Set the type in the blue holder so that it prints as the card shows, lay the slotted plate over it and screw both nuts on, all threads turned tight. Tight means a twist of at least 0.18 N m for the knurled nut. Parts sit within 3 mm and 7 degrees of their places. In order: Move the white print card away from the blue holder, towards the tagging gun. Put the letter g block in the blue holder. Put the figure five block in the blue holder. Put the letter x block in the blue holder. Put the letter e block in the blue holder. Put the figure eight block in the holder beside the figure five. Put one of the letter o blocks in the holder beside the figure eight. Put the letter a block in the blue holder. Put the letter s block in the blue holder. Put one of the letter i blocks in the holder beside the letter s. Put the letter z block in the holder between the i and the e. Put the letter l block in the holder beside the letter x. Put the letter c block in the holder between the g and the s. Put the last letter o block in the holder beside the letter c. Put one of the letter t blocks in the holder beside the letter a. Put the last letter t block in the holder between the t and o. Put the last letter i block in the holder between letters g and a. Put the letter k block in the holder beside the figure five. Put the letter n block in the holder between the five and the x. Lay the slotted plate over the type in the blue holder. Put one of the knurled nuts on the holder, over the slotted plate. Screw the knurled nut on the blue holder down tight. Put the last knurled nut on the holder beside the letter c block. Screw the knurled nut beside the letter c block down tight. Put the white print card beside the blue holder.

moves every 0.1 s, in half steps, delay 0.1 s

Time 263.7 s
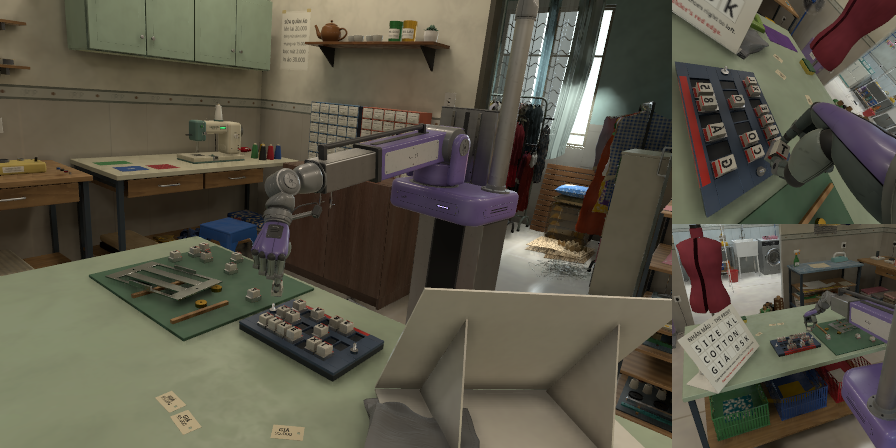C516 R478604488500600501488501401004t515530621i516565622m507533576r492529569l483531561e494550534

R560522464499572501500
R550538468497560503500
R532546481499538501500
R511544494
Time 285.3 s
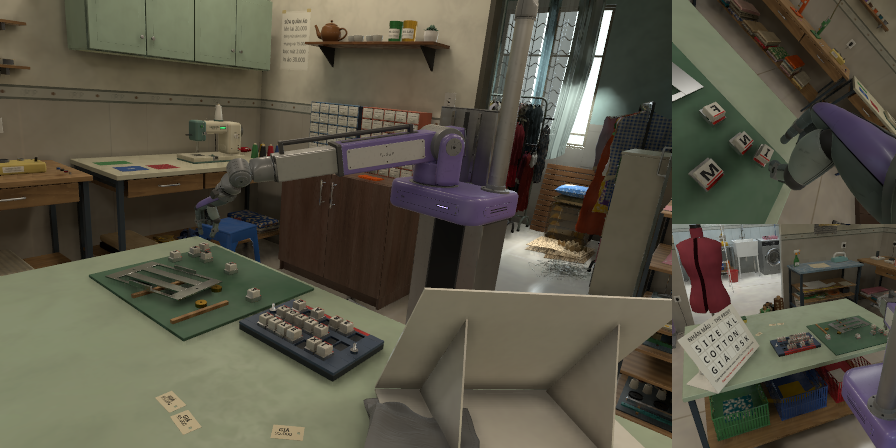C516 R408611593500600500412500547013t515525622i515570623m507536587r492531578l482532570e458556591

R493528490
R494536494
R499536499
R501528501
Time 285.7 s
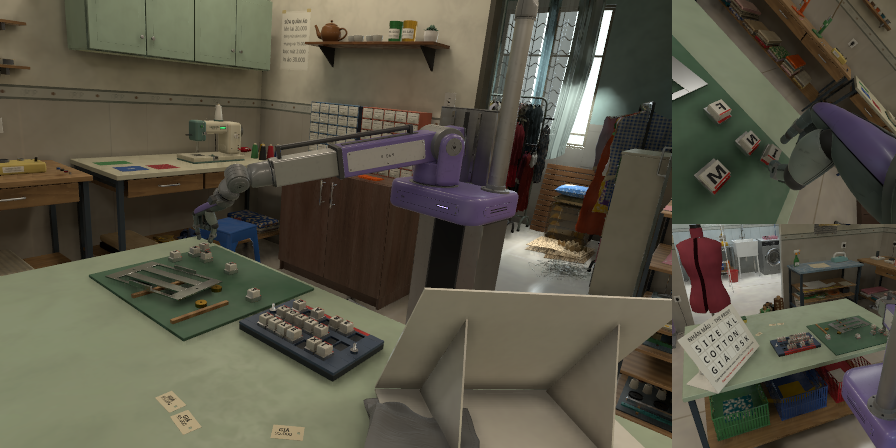C516 R407616592500600500412500547013t515525622i515570623m507536587r492531578l482532570e457561589

R501520501
R501510501
hold
hold
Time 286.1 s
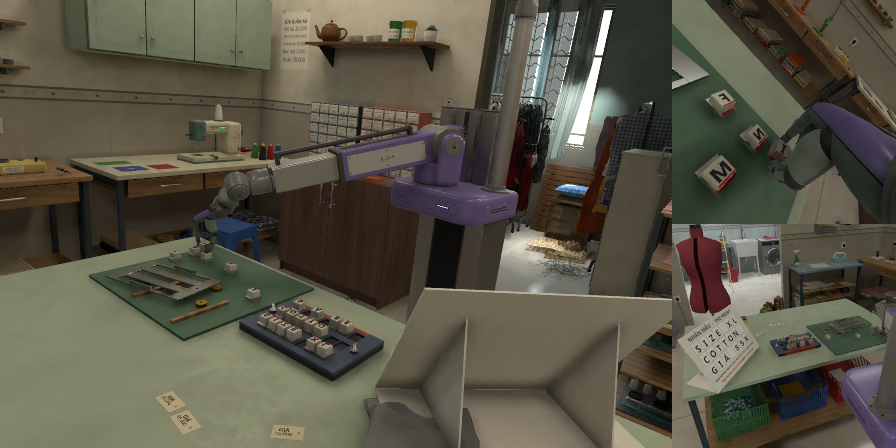C516 R407621592500600500412500547013t515525622i515570623m507536587r492531578l482532570e457565589

Rt500503500
Rt500504500i500496500
Rt500504500i501493500
Rt500504500i501493499
Rt500504500i500502500
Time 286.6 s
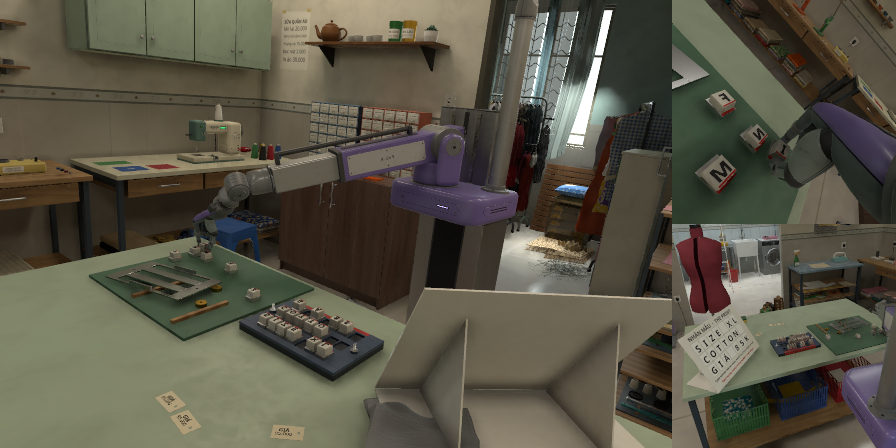C516 R407621592500600500412500547007t515529622i515566623m507536587r492531578l482532570e457565589

Rt501500500i500502500
Rt501504499i501496500m500499498r500499497l501500499
Rm500498496r500499496l501499496
R501490501m500498496r500499496
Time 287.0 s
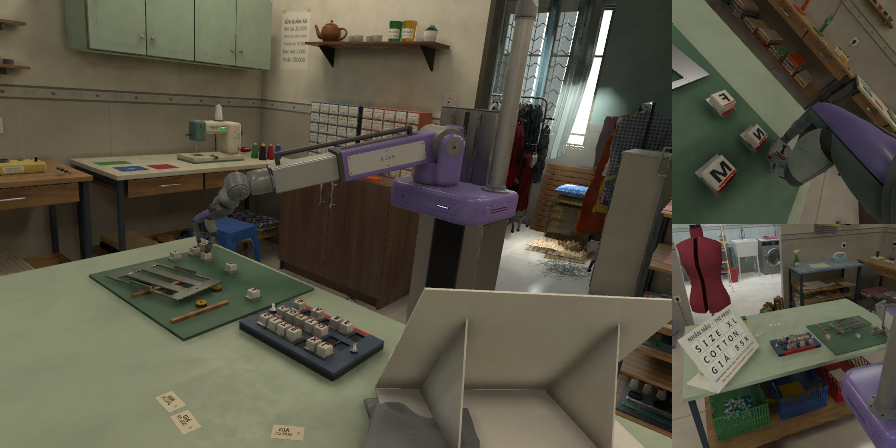C516 R407621592500600500412500547006t515530622i516566623m507536586r492531577l482532569e457565589

R501474501t500506499i500494499m500498496r500499496l501499496
R501456501t500507498m500498496r500499496l501499496
R500440500m500499496r500499496
R500446500m500499496r500499496l501500497
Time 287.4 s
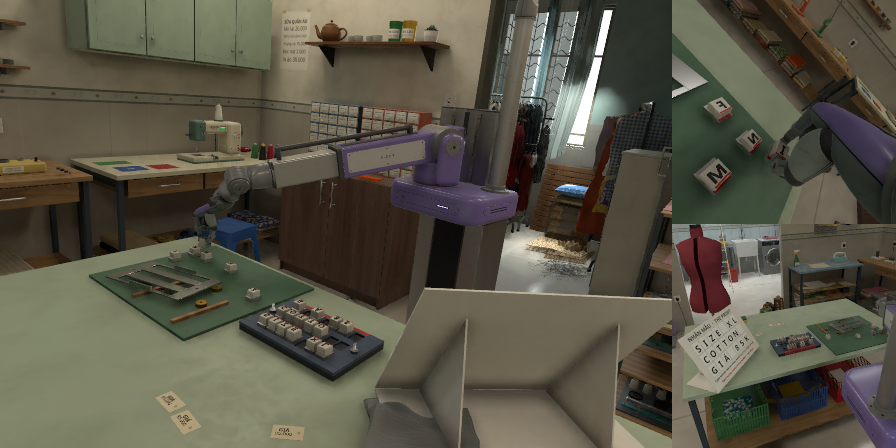C516 R407615592500600500412500547003t515530622i515564623m507533581r492530572l483531564e457561590

R501472501r500500496
Ri501494499m500500497
hold
hold
R511482489500496500500
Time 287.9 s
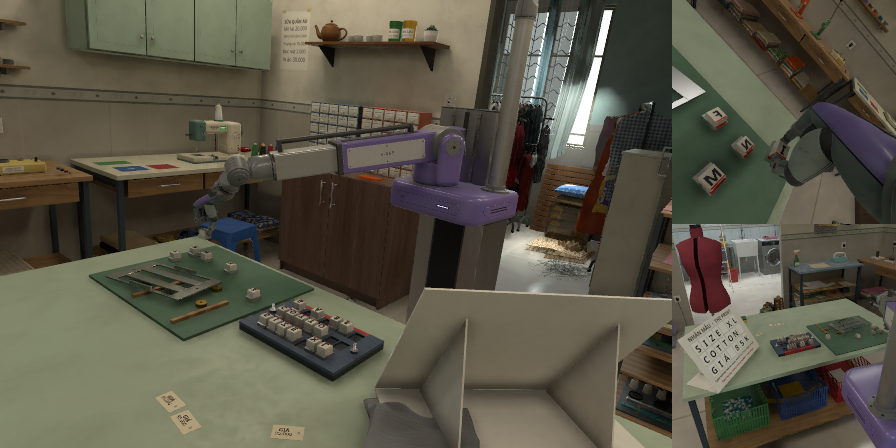C516 R407609592500600500412500547003t515530622i516564623m507533576r492529569l483531561e457555590

R524468476500490500500
R545470451500480500500
R563482433500472500500
R577490416500466500500
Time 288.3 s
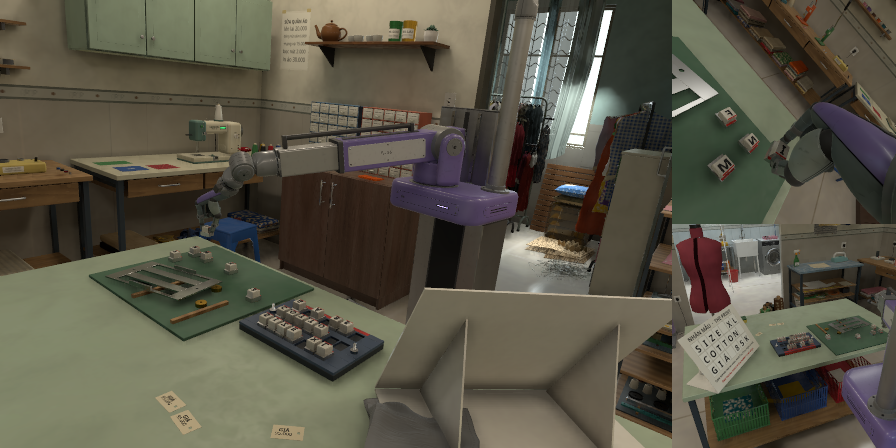C516 R412605587500600500408500540003t515530622i516564623m507533576r492529569l483531561e462551587

R584494408500462500500
R588498404499462499500
R585498404499462499500
R586498403499460499500
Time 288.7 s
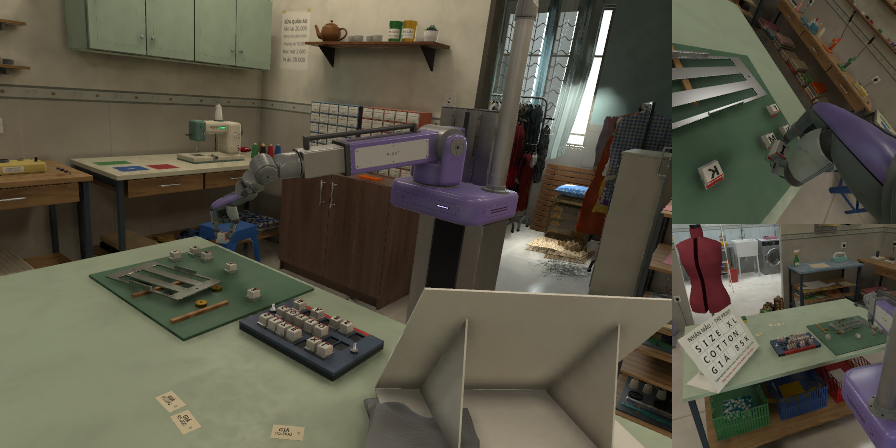C516 R428604568500600501401500516003t515530622i516564623m507533576r492529569l483531561e479550578

R586500403497460500500
R589500403497460500500
R588500404499460499500
R586498403499460499500
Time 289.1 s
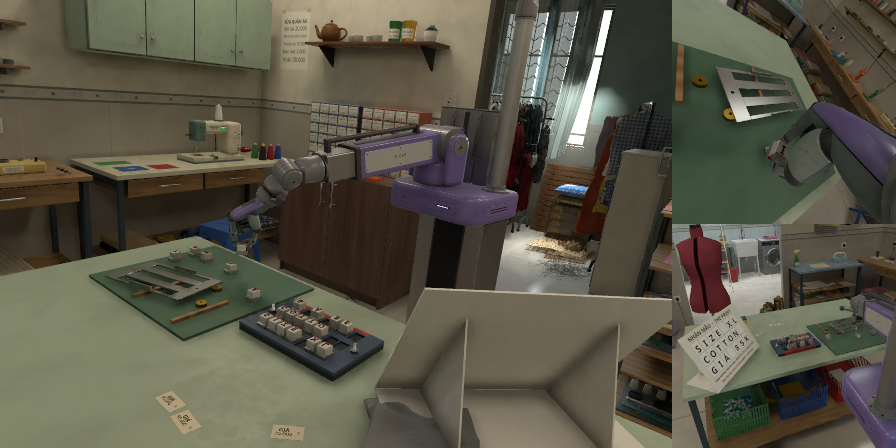C516 R446604547499600501401499488003t515530622i516564623m507533576r492529569l483531561e495550568

R585498404499460499500
R588500404499460499500
R586500405499460499500
R586500403497460497500
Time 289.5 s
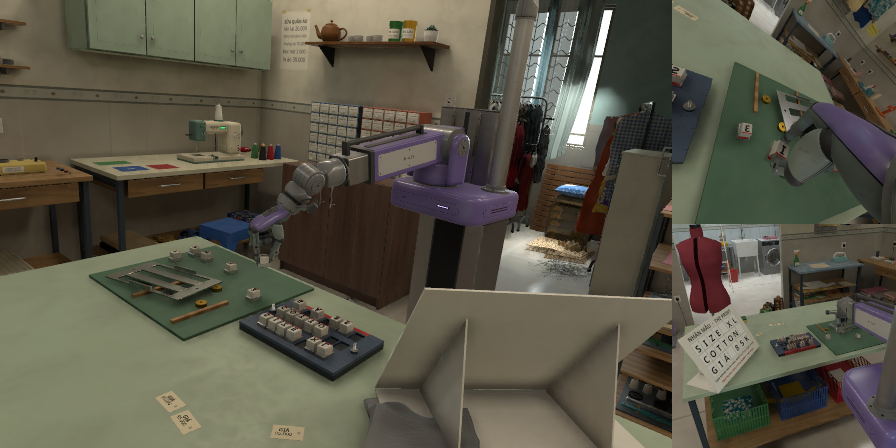C516 R464604527499600501408499460003t515530622i516564623m507533576r492529569l483531561e507550558

R586498403497460497500
R586500403499460499500
R584504406499462499500
R572524420499468499500
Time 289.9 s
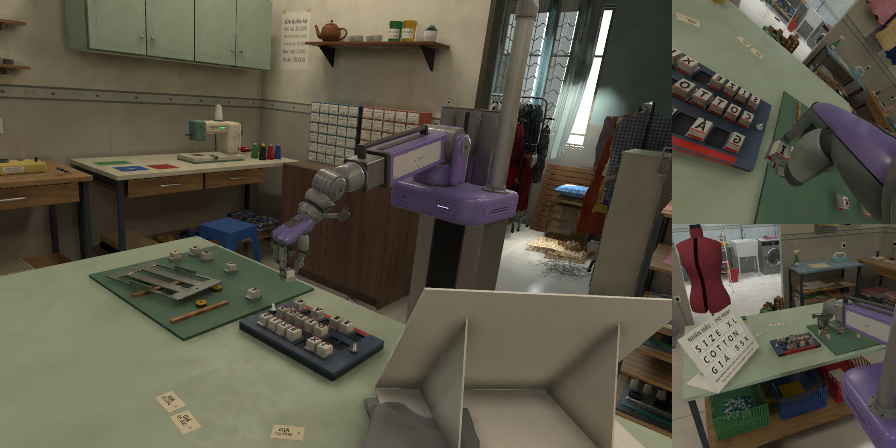C516 R482604507499600501423500436003t515530622i516564623m507533576r492529569l483531561e517550547

R556542440499474499500t502506498m500500499r500500498
R529550467499484499500
R511544489
R500526500
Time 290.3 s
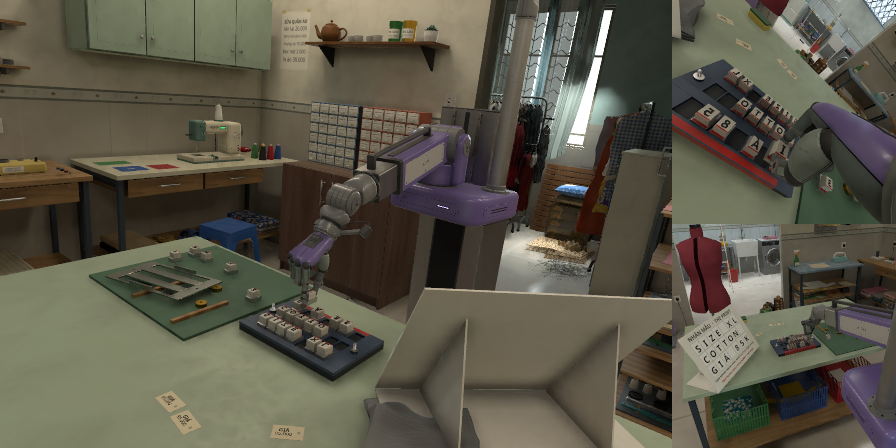C516 R494612494499600501436500423003t516530622i516564623m507533576r492529569l483531561e523556538

hold
hold
hold
hold
hold
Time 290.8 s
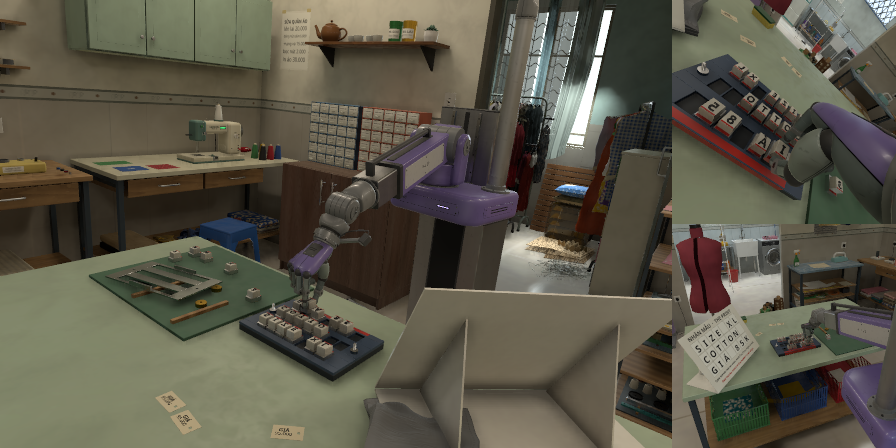C516 R494615494500600500436500423003t516530622i516564623m507533575r492529569l483531561e523559538

hold
Rt500507498
hold
hold
R499498501
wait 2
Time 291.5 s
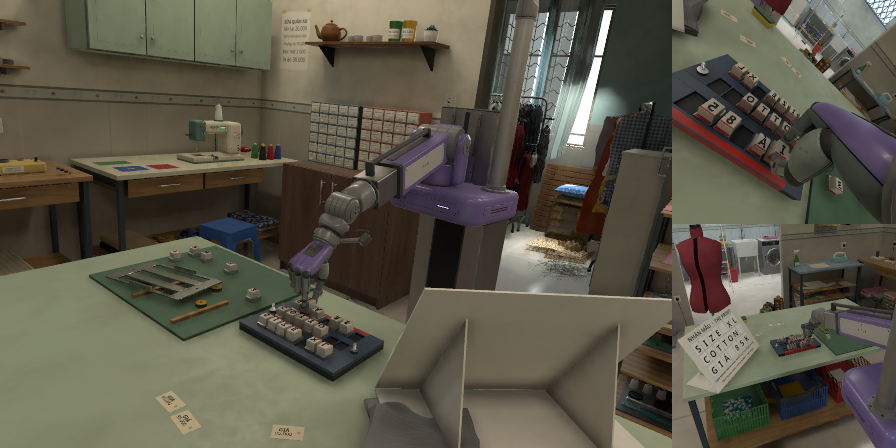C516 R494615494500600500436500423003t516530622i516564623m507533575r492529569l483531561e523559538

hold
R500504503
R500508503500498500500
R500510503
R500508503
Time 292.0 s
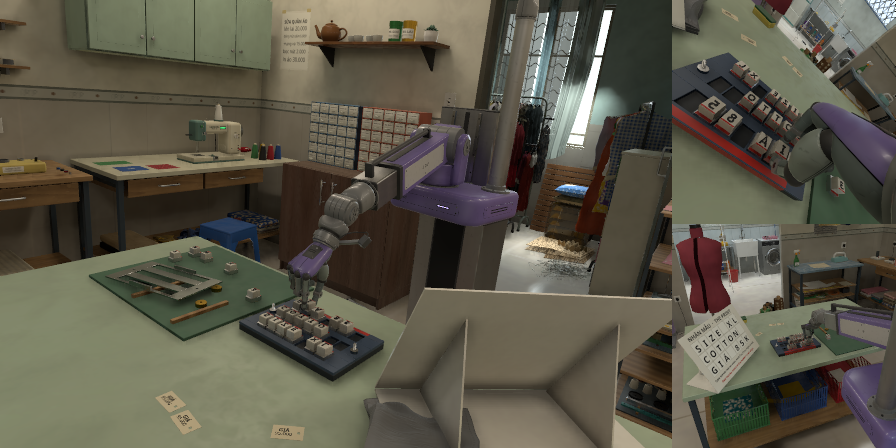C516 R494616494500600500437500422003t516530622i516564623m507533575r492529569l483531561e523560538

R500506503
R500506503
R500506503
R500506503
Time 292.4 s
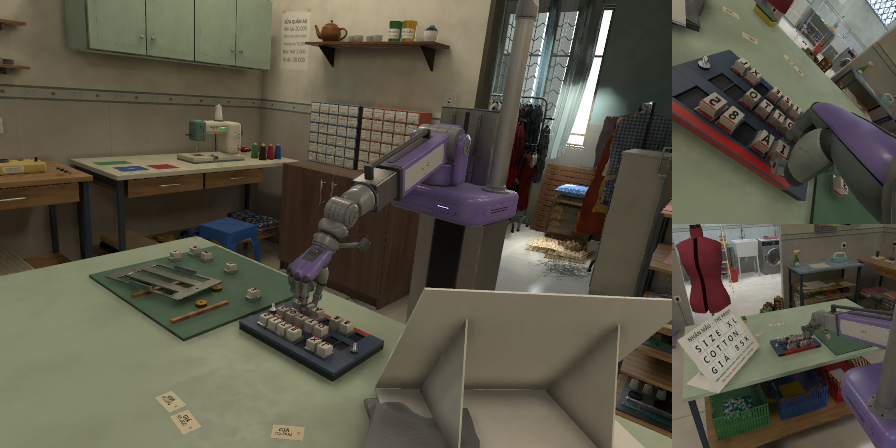C516 R494618494500600500437500422003t516531621i516565623m507533575r492529569l483531561e523561538

hold
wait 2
Rt500503499i500497499r500500499
Rt500501500i500501500r500500499
Rt500499500r499500500
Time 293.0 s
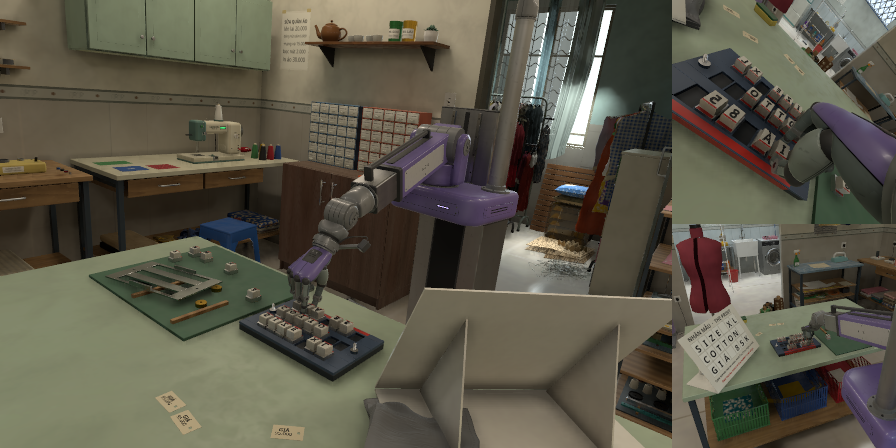C516 R494619494500600500437500422003t516531621i515565623m507533575r492529569l483531561e523562538

Rt500499500r499500500
Rt500499500i500501500r500500499
Rt500498500r500500499
Rt500496500i499504500
hold
Ri500503500m500501503r500500503l500500502
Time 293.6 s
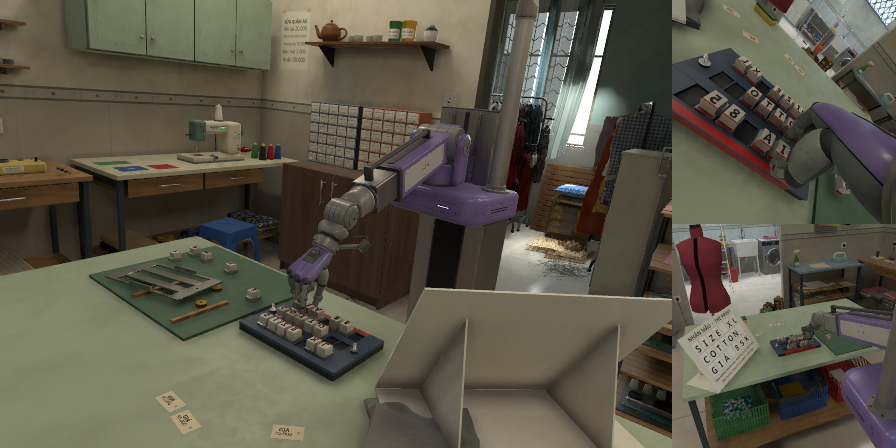C516 R494619494500600500437500422009t515527622i515568623m507533575r492529569l483531561e523562538

hold
R499496501t500499500m500501503r499502505l500500502
Rm500501503r499502505l500500502
R500494503m500501503r500501505l499501507
R500488503m500501503
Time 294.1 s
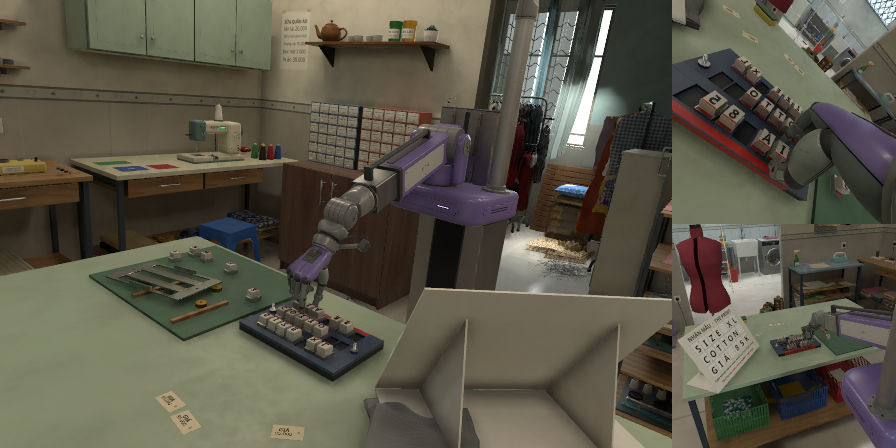C516 R494619494500600500437500422012t515525622i515570623m507534579r491531574l483531563e522562538

R501476501m500501503r500500502l500501506
R501464501m500501503
R497456506m499501503
R490452510m499501503
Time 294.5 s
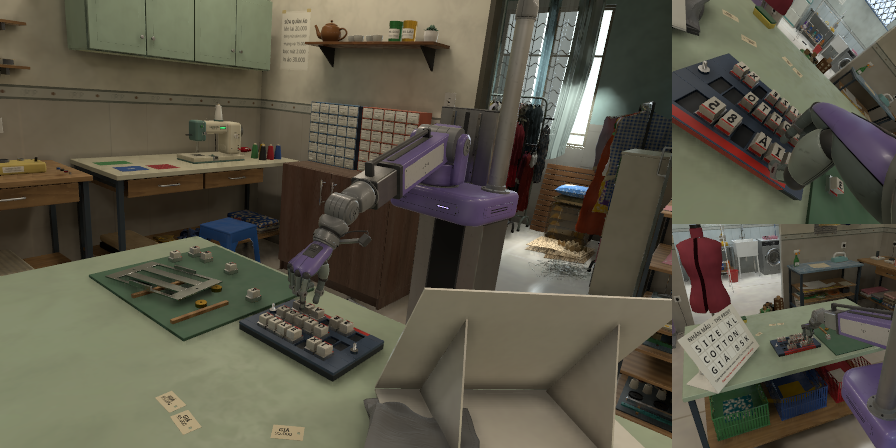C516 R494615494500600500437500422013t515525622i515570623m507535583r491531578l482532570e523559538

R476454524
R458454546m500500502
R440464567
R423480582
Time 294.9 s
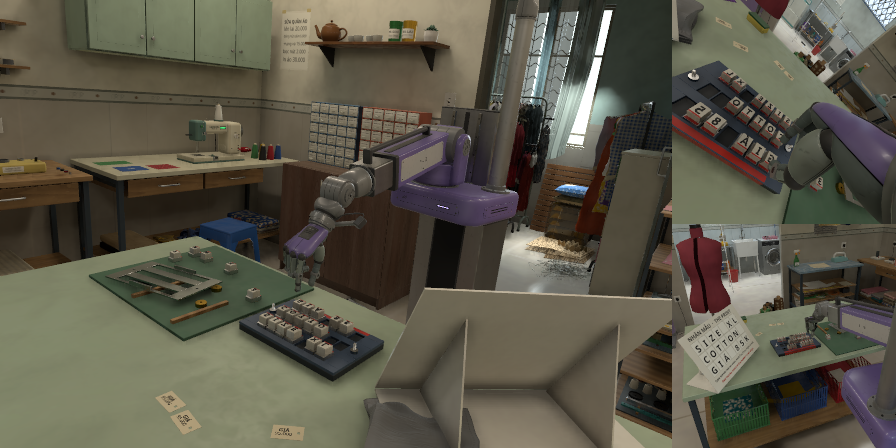C516 R489605499500600500437500422014t515525622i515570623m506536586r491531578l482532570e519551542

R416494589
R415498590
R414498592
R414498592500502500500
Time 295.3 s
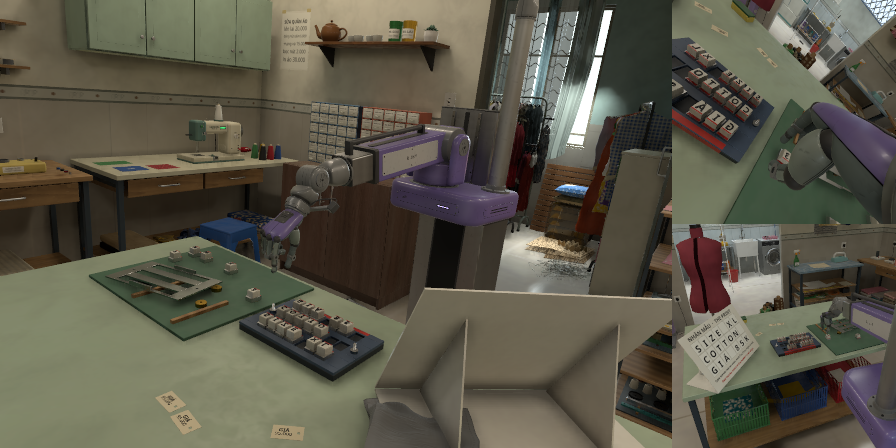C516 R473603516500600500437500422013t515525622i515570623m506536586r491531578l482532570e506549557

R415498593
R416498592
R415498590
R415500590
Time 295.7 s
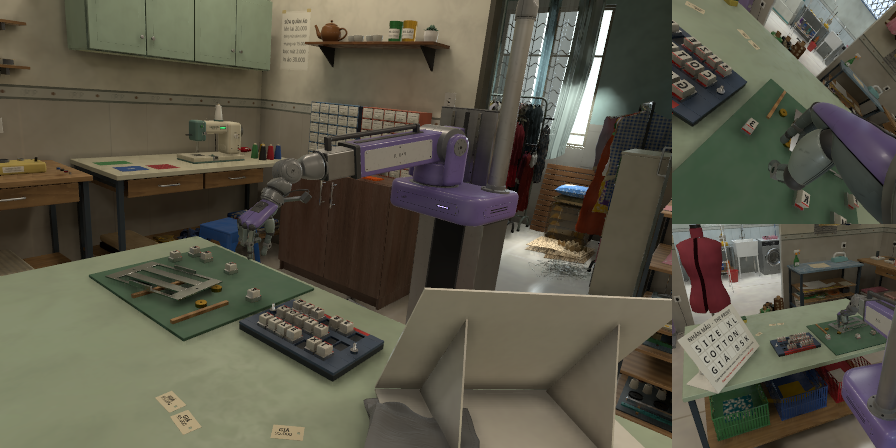C516 R455603535500600500437500422013t515525622i515570623m506536586r491531578l482532570e491549572

R422508583
R433522572
R453534552
R475538529
